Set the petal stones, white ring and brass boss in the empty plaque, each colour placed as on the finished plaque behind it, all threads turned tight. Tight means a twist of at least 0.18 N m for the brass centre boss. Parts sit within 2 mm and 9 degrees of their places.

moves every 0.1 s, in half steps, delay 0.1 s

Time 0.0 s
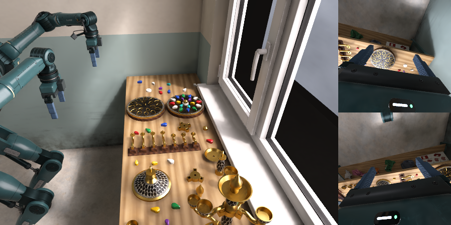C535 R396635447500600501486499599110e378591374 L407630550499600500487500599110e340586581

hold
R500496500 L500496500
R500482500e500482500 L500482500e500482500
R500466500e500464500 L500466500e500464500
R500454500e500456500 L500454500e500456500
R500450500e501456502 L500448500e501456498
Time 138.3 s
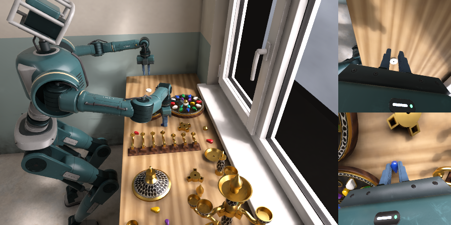C535 R499701509501600500522500402019e479629438 L465683623500600500600500502021e390636615

R500476500
R495458505500492500500
R488446510500478500500
R478448519500452500500
R468460528501430502500
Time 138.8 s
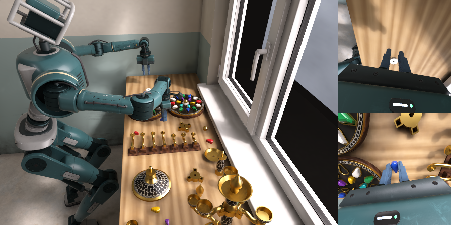C535 R496690511501600501541500409019e480624438 L465683623500600500600500502021e390636615

R460476536501420502500
R455488540500416500500
R453496540500418500500
R451498541500416500500
R453500540500418500500
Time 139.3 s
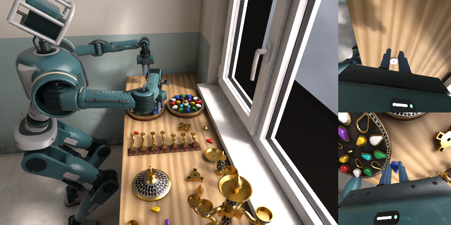C535 R484687522500600501593500464019e479623446 L465683623500600500600500502021e390636615

R455502538500424500500
R457506533500440500500
R460510528500458500500
R473512516500478500500
R485514504
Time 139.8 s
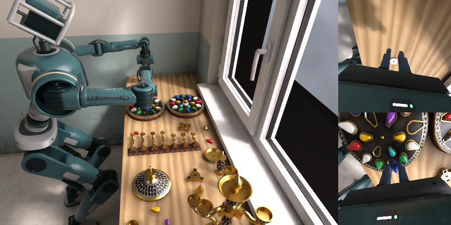C535 R473689530501600501599499513019e478624455 L465683623500600500600500502021e391636615

R494510500
R498504499
hold
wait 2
R499508496
R497516490501500502500
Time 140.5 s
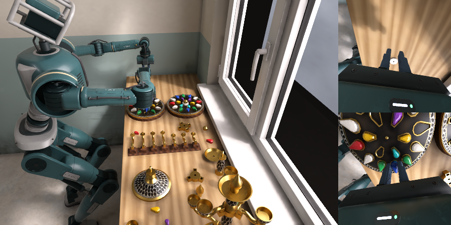C535 R472690530500600501599499513019e478625454 L465683623500600500600500502021e390636615

R499520488
R499518490
R498516494
R499510498
R500506500
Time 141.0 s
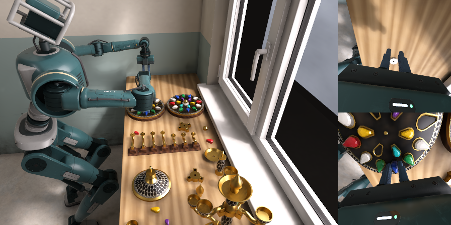C535 R472695527500600501599500513019e478627452 L465683623500600500600500502021e390636615

R500504500
hold
hold
R500500500
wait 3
R500500500500500500510
R500500500500500500507
hold
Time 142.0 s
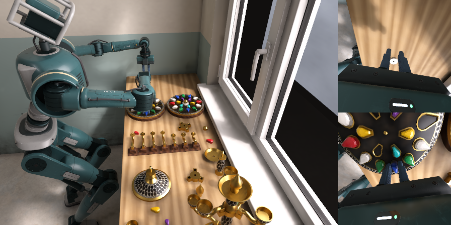C535 R472695527500600501599500513028e478627452 L465683623500600500600500502021e390636615

hold
R500496500
R500488500
R500474500500502500503
R500454500
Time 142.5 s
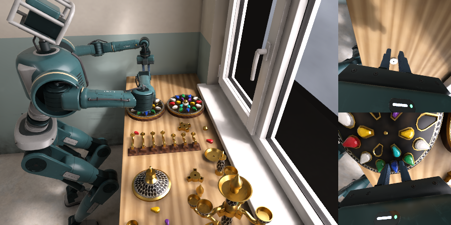C535 R472693527500600501599500513026e478626452 L465683623500600500600500502021e390636615

R500430500500506500500
R500410500499516498500
R502398493499532498500
R506396476498550499500
R508412448497564497500
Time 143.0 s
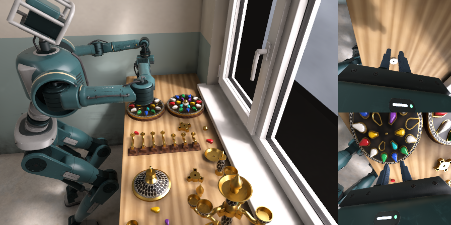C535 R472671526501600501600499494029e479613449 L465683623500600500600500502021e390636615

R513448415497576497500
R517480393499582496500
R520496386498582494500
R519500384498582494500
R517502383498584494500e475492391
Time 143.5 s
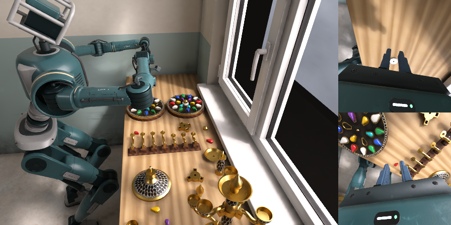C535 R476660500504600498570495429029e478609423 L465683623500600500600500502021e390636615

R518502387500582494500
R518500387500582494500
R519502384500582494500
R519502384502580491500
R519500384502582491500
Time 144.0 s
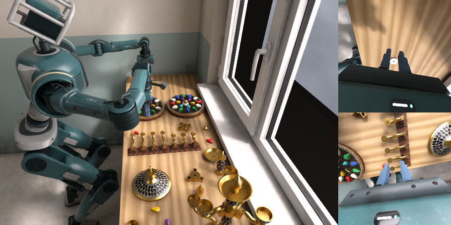C535 R482661469507600495499495400029e465610394 L465683623500600500600500502021e390636615

R517498385502584491500
R518500387504580491500
R517500385503582489500
R518500387503580489500
R518500387505580488500
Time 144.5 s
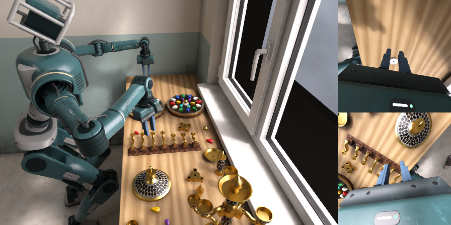C535 R487661437511599491429502430029e444614374 L465683623500600500600500502021e390636615

R519500384505582488500
R518500389505580488500
R520500386507580488500
R517500385506580486500e438514480 Le500500500
R517500385506580486500e446516484
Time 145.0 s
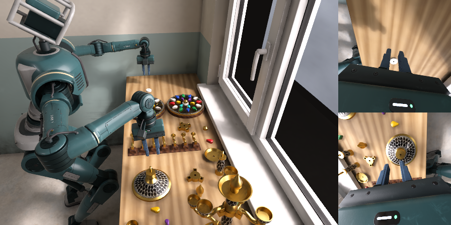C535 R492661405514598488401514500029e424617365 L465683623500600500600500502021e390636615

R518502387508576485500e456512490
R518516389507570488500e460508491
R516544396506558490500
R519568407504542493500
R526584418503522495500
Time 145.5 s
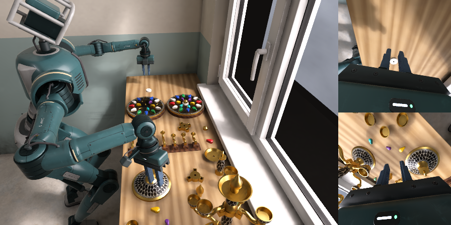C535 R497667375516598486424522561029e415619363 L465683623500600500600500502021e390636615

R536590423501508496500
R551586423499502498500
R556572428
R553560437
R543548448
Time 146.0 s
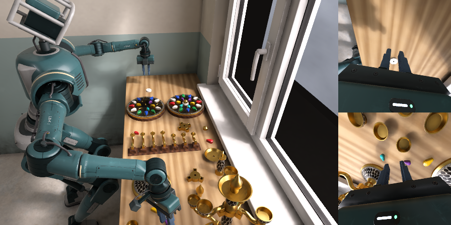C535 R509689354517597485429522567029e428618366 L465683623500600500600500502021e390636615

R533534464
R523522479
R516512489
R507506496
R504504499
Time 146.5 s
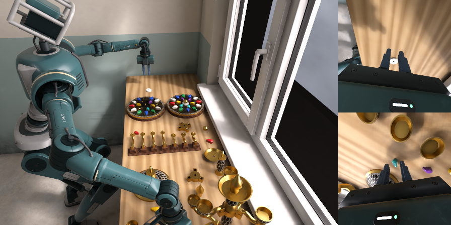C535 R516696346517597485429523566029e436618369 L465683623500600500600500502021e390636615

hold
hold
hold
R500504500500492500500
R499508498500484500500
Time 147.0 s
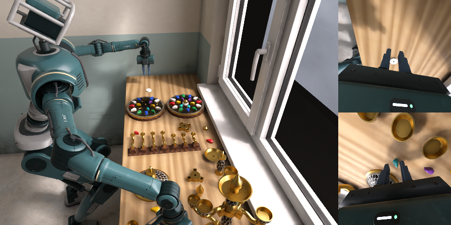C535 R516697346518597485427523565029e436618369 L465683623500600500600500502021e390636615

R499510498500488500500
R500510500
R501512502
R500516500
R500514500
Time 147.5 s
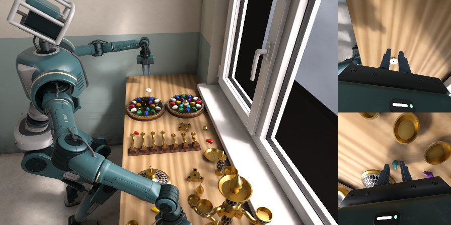C535 R516700346518597486424523561029e437619370 L465683623500600500600500502021e390636615

R500508500
hold
hold
R500500500499500498479
hold
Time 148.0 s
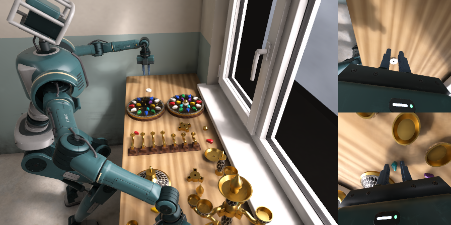C535 R516701346519597486424523561026e438619370 L465683623500600500600500502021e390636615

R500500500500500500500
hold
hold
hold
R497492503
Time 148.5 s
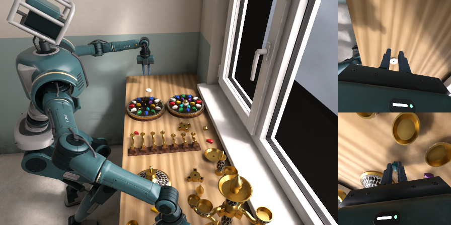C535 R516701346519597486424523561014e437619370 L465683623500600500600500502021e390636615

R494480508
R483470521
R470464540
R454462559e433500477
R444460574e428508479
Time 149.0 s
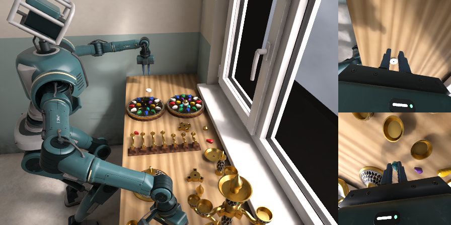C535 R509693354519597486424524560014e426618365 L465683623500600500600500502021e391636615

R437454586e428506481
R437446593501498502500e436504487
R448430588501492502500e454504492
R461416582499484504500e476504496
R472414579494464508500
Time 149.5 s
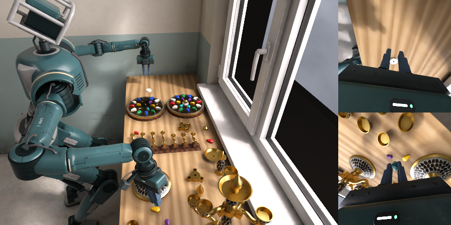C535 R494675377520597486420524555014e411619362 L465683623500600500600500502021e391636615

R484414582488442510500
R492432588485422513500
R497458592483408515500
R502478595483402515500
R503490597483402515500
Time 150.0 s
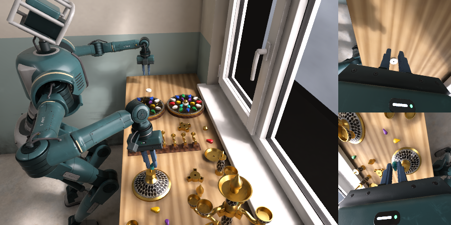C535 R492660402520597486403517482014e421617364 L465683623500600500600500502021e391636615

R504498595482404516500
R506500596482404516500
R505500596483404513500
R505500596483402513500e572490540
R505500596481402514500e576486549
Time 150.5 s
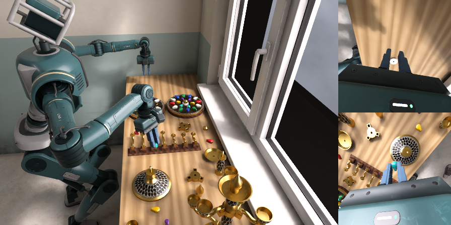C535 R492659428519597486456496410014e442615372 L465683623500600500600500502021e390635615

R504500595482402516500e575484553
R504500595483404515500e570486557
R505498596483402513500
R500500596481402514500
R494500595481402514500
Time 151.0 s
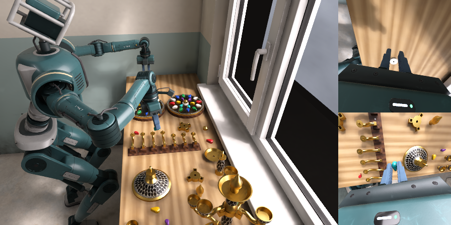C535 R493659455519597486547478414014e462611390 L465683623500600500600500502021e390636615

R485500594483404515500
R477500594483402515500e545482579
R467500590481400514500e540482582
R462498586483402513500
R456500585482402516500
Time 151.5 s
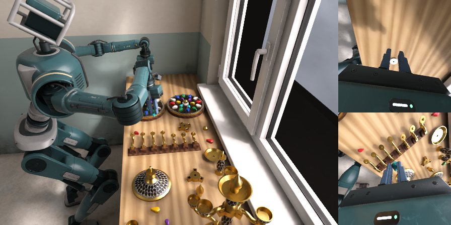C535 R486659480519597486597479492014e475608412 L465683623500600500600500502021e391636615

R453500584482402516500
R453500582482402516500
R452500580481404514500
R451500583483402513500
R451498585483402515500e501490591
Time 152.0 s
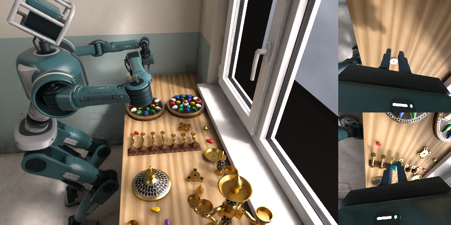C535 R472659503519597486565498576014e479606437 L465683623500600500600500502021e391636615

R451498583482402516500e491466592
R453500582481402514500e485472594
R453508582481402514500e483494588
R456520581482404516500e480510585
R467546574481406514500
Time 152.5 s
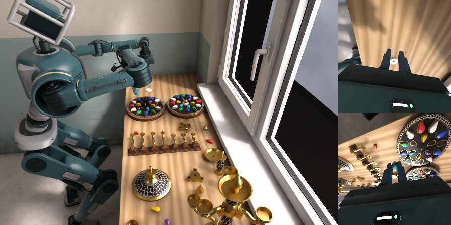C535 R459661526519597486477518596014e475603463 L465683623500600500600500502021e390636615

R482570561485414513500
R497588540489432512500
R512592520491452507500
R515580510495470504500
R512560505499486502500
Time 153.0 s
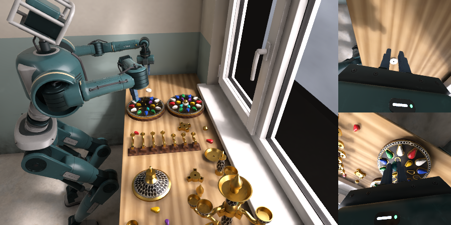C535 R458683536519597486428523566014e472615473 L465683623500600500600500502021e391636615

R509542502500496500500
R506526500
R504514501
hold
R500500500
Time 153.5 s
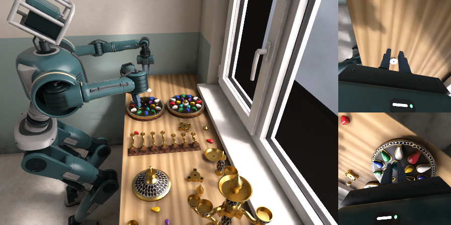C535 R460690536519597486427523564014e472619474 L465683623500600500600500502021e390636615

hold
R500500500
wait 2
R502506501501494502500
R507514502499490504500
R511518503499492504500
R511518503
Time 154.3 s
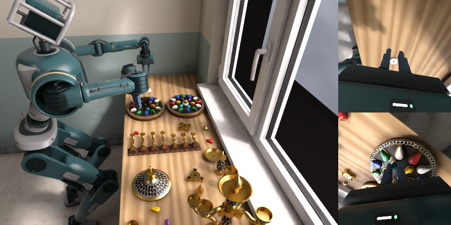C535 R461692537517598487423522560014e472620473 L465683623500600500600500502021e390636615

R507514502500498500500
R502510501
R500506500
hold
hold
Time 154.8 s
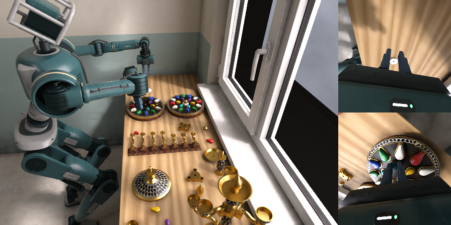C535 R462694537518598487423522560014e472621474 L465683623500600500600500502021e390636615

hold
R499502498500500500510
R499502498500500500507
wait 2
R501494502
R501482502
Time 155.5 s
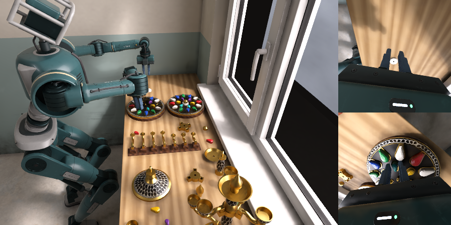C535 R462695537518598487423522560021e472621473 L465683623500600500600500502021e390636615

R500466500500500500508
R500446500
R500426500500504500500
R500404500502508499500
R503396489504514499500
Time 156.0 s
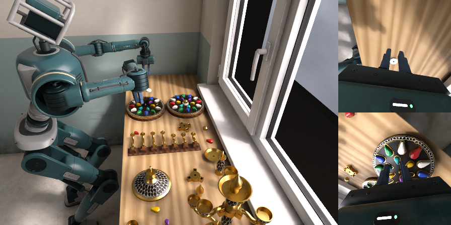C535 R462680537518598487424522561029e473612472 L465683623500600500600500502021e390636615

R509398464505522496500
R518420431509530495500
R524460400511534495500
R529490382511538495500
R530500377511540495500
